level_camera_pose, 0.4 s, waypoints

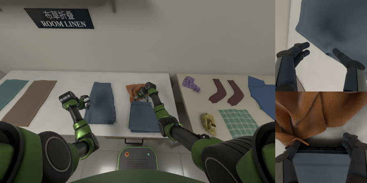R 35 859 487, 0 100 1, 100 0 3, 115, tips 0 -67 146, 12 65 147, -12 65 147. L -457 781 433, 0 77 64, 26 62 -74, 61, tips 0 39 145, 12 -38 147, -12 -38 146. Base. Head 0 55. Camera 1682, 0 82 57, 100 0 0
R509715372500600501600500503115t500500500i500500500m500500500 L386695358500577564526562426061t500500500i500500500m500500500 B500500500 E500500

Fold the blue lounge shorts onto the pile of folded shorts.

R509715370501600500600499506112t500503500 Li500500501 E499500
